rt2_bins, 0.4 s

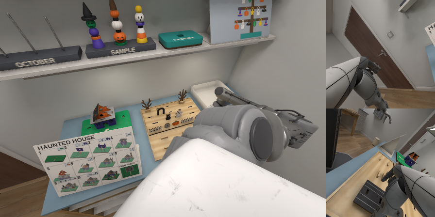R 124 -645 868, 2 3 -100, 63 78 4, 65, tips 10 -4 134, 16 107 136, 7 47 80, -11 43 71. L 520 354 1043, 46 0 -89, -89 1 -46, 104, tips 9 10 133, 25 -112 135, 6 -113 135, -11 -113 131. Base. Head -58 47. Camera 93 -69 1570, 36 -58 -73, -85 -53 0

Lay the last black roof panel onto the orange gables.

0 127 130 111 128 128 128 95 128 128 128 128 128 128 128 128 128 128 128 128 128 128 128 128 128 128 0 128 128 128 128 128 128 128 128 128 128 128 128 128 128 128 128 128
